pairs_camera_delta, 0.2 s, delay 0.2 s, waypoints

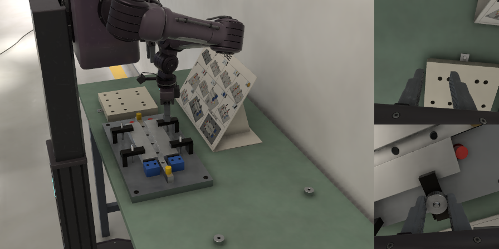R -71 -31 1780, 0 86 50, -8 -50 86, 29. L -147 -274 2047, 0 86 50, 33 47 -82, 36. Base. Camera 963, 0 -86 -50

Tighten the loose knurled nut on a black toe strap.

R: position x=+0 y=-1 z=-1 rotation rx=-0.1 ry=+45.5 rz=+26.6 grip=-29 | L: position x=+0 y=+0 z=-1 rotation rx=+0.4 ry=+0.3 rz=+0.1 | base forward=+0 left=+0 turn_left=+0.0
